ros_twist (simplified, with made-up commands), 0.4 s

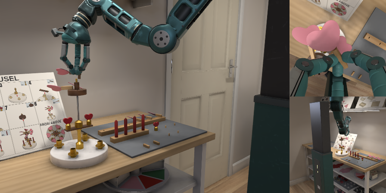R 465 330 1088, 10 4 -99, 0 -100 -4, 4, tips 0 -8 152, 14 8 152, -6 4 152. Base. Camera -368 689 1162, 77 -61 -18, -62 -78 0

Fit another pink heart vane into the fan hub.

twist: {linear: {x: -0.108, y: 0.154, z: -0.006}, angular: {x: -0.07, y: 0.14, z: 1.13}}
gripper: {position: 0.000}
thumb: {thumb_x: 0.000, thumb_y: 0.000, thumb_z: 0.000}
index: {index_x: 0.000, index_y: 0.000, index_z: 0.000}
middle: {middle_x: 0.000, middle_y: 0.000, middle_z: 0.000}
cmd_vel: {linear: {x: 0.000, y: 0.000}, angular: {z: 0.000}}
